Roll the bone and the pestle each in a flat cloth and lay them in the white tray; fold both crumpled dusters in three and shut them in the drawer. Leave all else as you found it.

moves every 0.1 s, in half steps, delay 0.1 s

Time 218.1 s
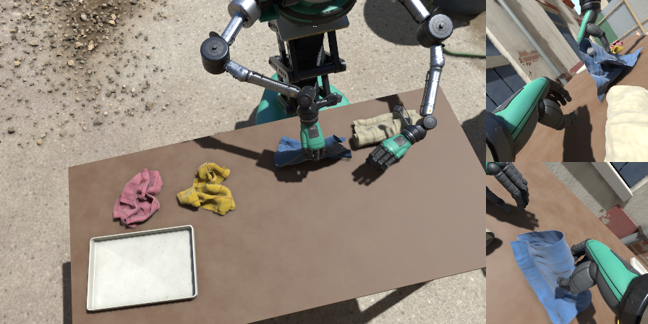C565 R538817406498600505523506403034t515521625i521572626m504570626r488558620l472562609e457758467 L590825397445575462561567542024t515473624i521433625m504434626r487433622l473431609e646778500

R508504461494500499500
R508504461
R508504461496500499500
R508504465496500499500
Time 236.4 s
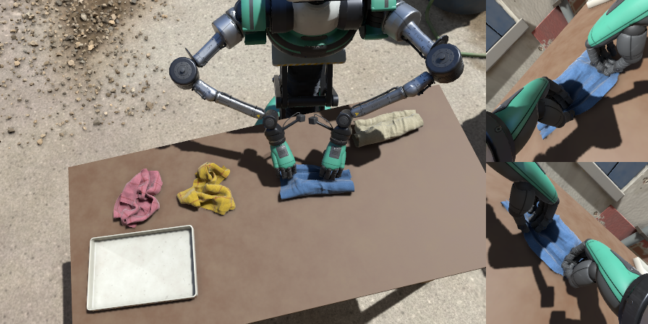C565 R516836396509599491530489405000t516550617i521555623m504556622r488557621l473560610e429768458 L548834392492599491526511596010t515467624i521440626m504443626r488443622l473441610e630745439

R502502494t502509496i499489496m500496499r500498500l500497500 L498504496t500496500i500507499m500505500r500506499l500506500
Ri499488496r500498500l500497500 L498504496t500496500i500506500m500505500r500506499l500506500
R502504494t503510496m501497500r500498501 L498504496t500496500m500505500r500506500l500506499
Ri499487496m501496500l500498500 L498506496t500495500i500505500m500505500
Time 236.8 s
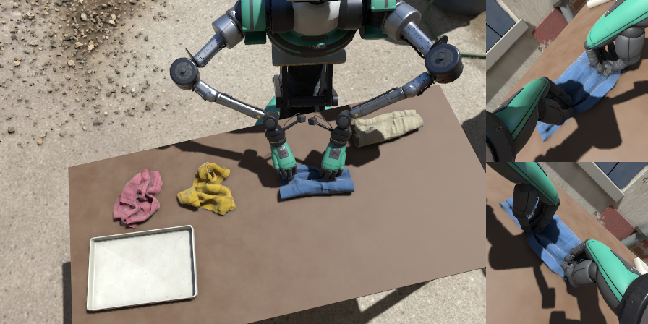C565 R516836395509599491530489405000t515550618i521555624m504554622r488554621l472556610e430768458 L548834392492599491526511596000t515463625i521447626m504449625r487450621l472448610e630746438

Rt503511495i499487495r500498501l500498500 L500506496t500494500i500506499l500502500
R500506498t503512495m500496499l500498500 Lt500495499i500503499m500501499
Rt503513494i499486494m500496498r499498500l500498500 Lt501485495i499508497m500505498
Rm500496498 L500506500t502473489i498512495m501508496
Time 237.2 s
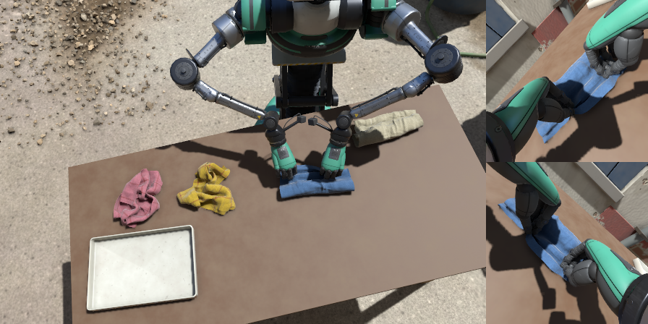C565 R517836394509599491530488405000t515550619i522554625m504552623r488551622l472554610e430769457 L547834391491599491527511596000t515463626i521451625m504451626r487453622l472451609e629745438

Rt503514493m500496498l500498500 Lt504465484i498516493m501510495
hold
Li499517492
Ri497486494
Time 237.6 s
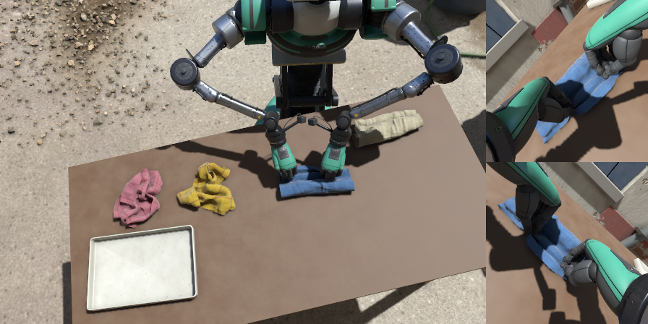C565 R517836394509599491530488405000t515551619i523554625m504552623r487550621l472552610e430769457 L547834391491599491527511596000t514462626i521451625m502454625r487453622l473451609e629746438

Rr500499500
hold
Rm501495499
R498506500
hold
R500502500 L500502500
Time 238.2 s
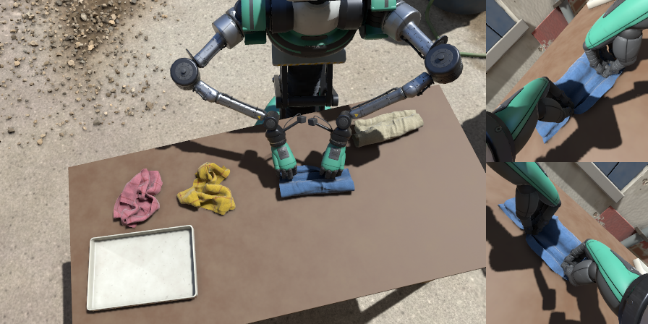C565 R517836394509599490530488405000t515550619i520555625m504551624r487549621l472552610e430769457 L547834391491599491527511596000t515462625i521451625m502454625r487453622l473451609e629746438

R500498500i500484493 L502498500
R500490500m500495498 L500490500
R498480500 L500480500
R500472502t503514493i498485494l500499500 L500470500
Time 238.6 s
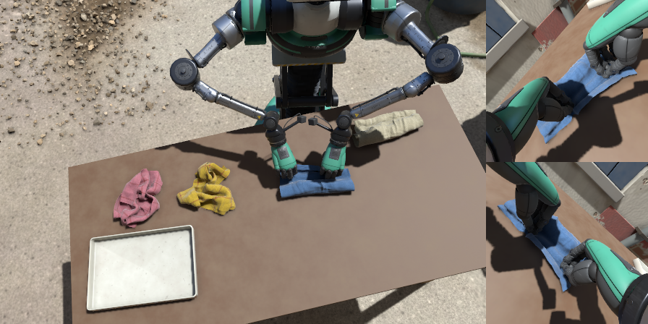C565 R517835394509599491530489405000t515550619i522554625m504551624r487549621l472552610e430768457 L547832391492599491527511596000t514453623i521451625m503455624r487453622l473451609e630745439

R500470502t500487505i498501500m500502501r500499500 L500468500t505477488
R500476500t500492505i498497500m500497501r500498500l500498500 L500478500
Ri498496500m500497501 L500490500
R500498500m500499501r500502500l501502500
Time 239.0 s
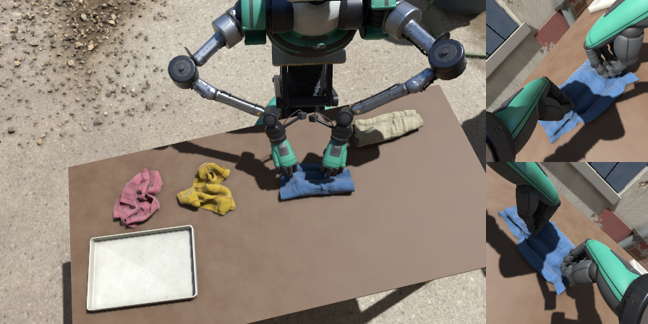C565 R517829394509599491530489405000t515544623i521554626m504550625r487548622l472550610e429766458 L548827391492599491527511596000t513452622i522451625m503455624r487453622l473451609e631742440

Rt501506498i499494498m500498499 Lt502505502i499499500m501495501r500496500l500496500
Rt500503499i500496498m500500499
Lt502503501i499501499
Ri500496499 Lt502494497i499508497m500499500
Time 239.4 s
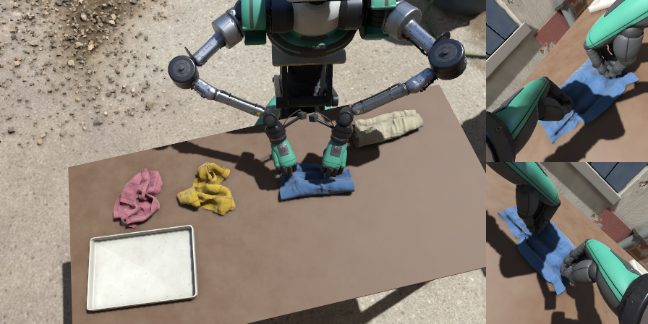C565 R517829394509599491530489405000t515544623i521553626m504550625r487550622l473552610e429766458 L548827391492599491527511596000t514453623i522447626m504453624r487450622l473448609e631742440

Lt501496498i500507498m500499500
Lt500503500i500504499m499497501
Lt500504500i500502499
hold
hold
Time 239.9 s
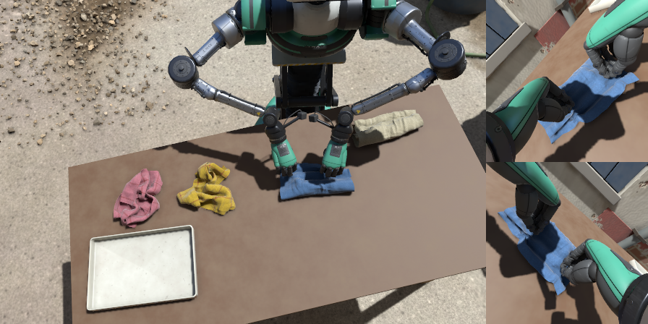C565 R517829394509599491530489405000t515543623i521553626m504550625r487550622l473552610e429766458 L548827391492599491527511596000t514453622i523448626m503453624r487449622l473447609e631742440

R500496500t500499500i500500499m500502500r500504501l499503500 L500496502t500506501i501499500m498493502r500497500l499497501
R502492500498500498500t500485502i500508501m500514502r500516502l496515502 L502494502498500502500t500520503i501486503m498481504r499485502l496486502
R506486502496502496500t500471502i501529502m499532503r499525501l498528501 L504488504496498504500t500534503i500467503m498467504r500474501l498474502
R510482504496502496500t500468501i499526501m500531500r500527500l501528500 L506486506496498504500t500535501i501469500m499469501r500474500l501472499
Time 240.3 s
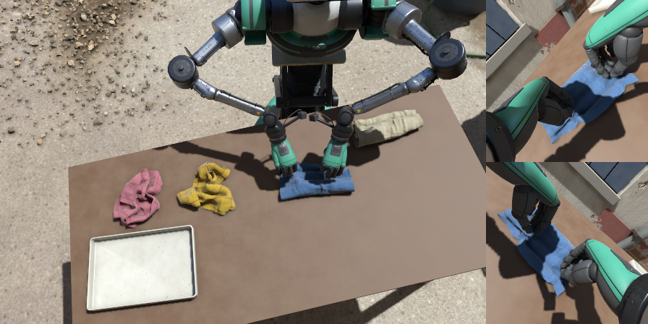C565 R517828394509599490530488405008t515535625i521558626m504559626r487560623l470562611e429766458 L548827391491599490526512596011t514465624i524439628m501440627r487440623l470438611e631742440

R512476506496504494500t500478499i499516499r501517499l502519498 L508480510494498506500t500523499i499481498m501481498r501484499l502481498
R516472506494504492500i499509498r501510499l502509498 L510478510492496508500t500510499i498489498m502491498r501490499l502489497
R518472508490504490500t500497499r501506499 L512478514492496508500i498497499r500493499
R522474508490504490500i500505499 L512480516490496510500m501498499
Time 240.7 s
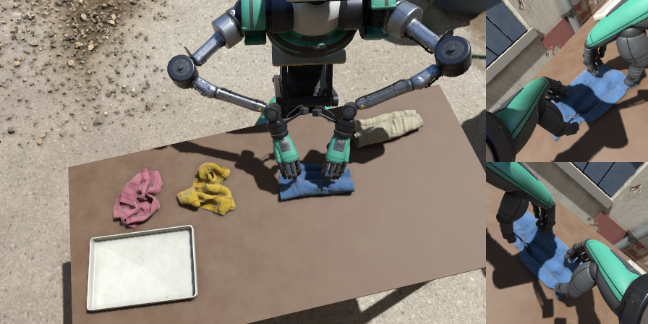C565 R520824395514598486527483405060t515509625i521582626m504585626r487583622l472587610e429766458 L549823393486598486524517596066t514493624i522411627m502414626r488417622l472413610e636742442

R524478508490506488500 L514482516488494512500t501500500i499502498m501500499
R526480510488506486500 L514484516488494512500i499501499
R524484510490506488500 L512486514490496510500t501499501i499501499
R518486508492504490500 L510488514490496508500e520508516
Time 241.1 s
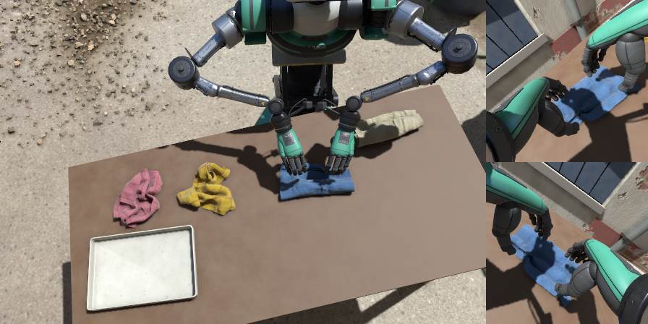C565 R525819396521595478521473406062t515509624i521585626m504585626r488586622l472587609e429768458 L552819396480595477519526595065t515494624i521413625m504413625r487414622l472411609e642745447

R512490504494504494500 L506492510494498506500e516502512
R508492502496502496500 L504496506496498504500e506502506
L502498502
hold
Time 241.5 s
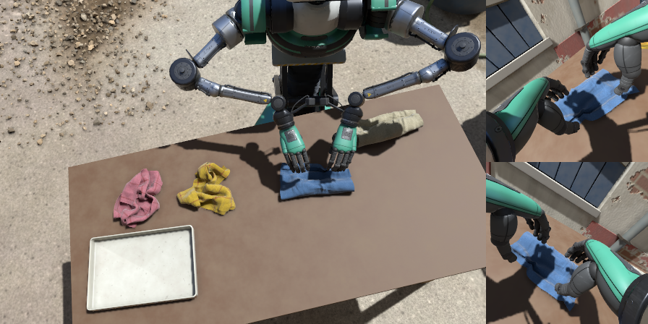C565 R527817397524593474518469407062t515509624i521585626m504585626r488586622l472587609e430770458 L553817397476593473516531594064t515493625i521414625m504413625r487414622l472411609e645746449

hold
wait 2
B501500500
B502500500
B504500500
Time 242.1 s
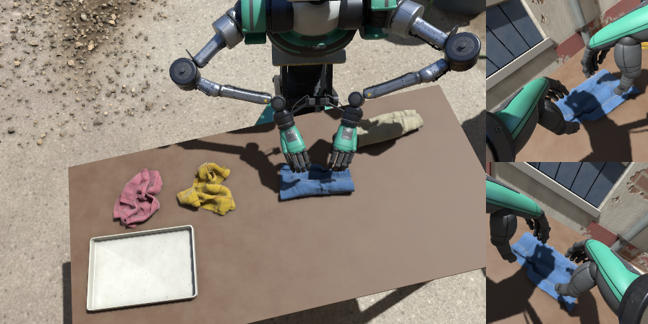C565 R527817397524593474518469407062t515509624i521585626m504585626r488586622l472587609e430770458 L553817397476593473516531594064t515493625i521414625m504413625r487414622l472411609e645746449

B506500500
B508500500
B509500500
B510500500
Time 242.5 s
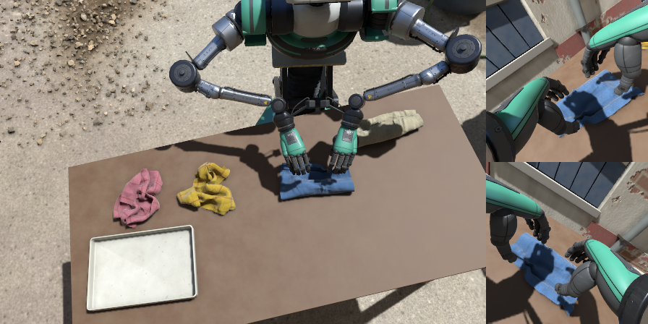C565 R527817394524593474518469407062t515509624i521585626m504585626r488586622l472587609e430770456 L553817395476593473516531594064t515493625i521414625m504413625r487414622l472411609e645746447

B510500500
B511500500
B511500500
B511500500
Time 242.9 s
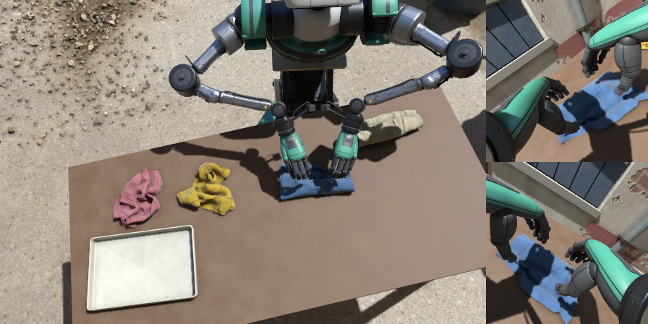C565 R527817390524593474518469407062t515509624i521585626m504585626r488586622l472587609e430770452 L553817390476593473516531594064t515493625i521414625m504413625r487414622l472411609e645746443

B510500500
B509500500
B508500500
B506500500
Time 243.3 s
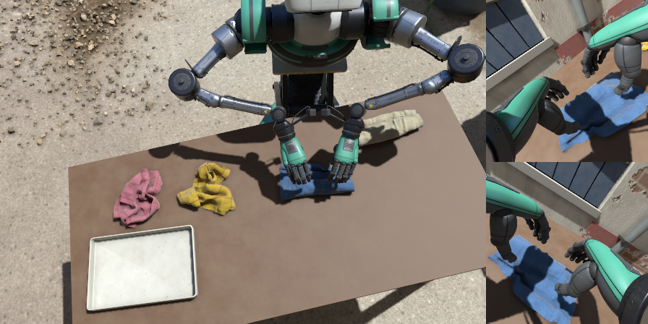C565 R527817386524593474518469407062t515509624i521585626m504585626r488586622l472587609e430770448 L553817386476593473516531594064t515493625i521414625m504413625r487414622l472411609e645746439

B505500500
hold
hold
hold
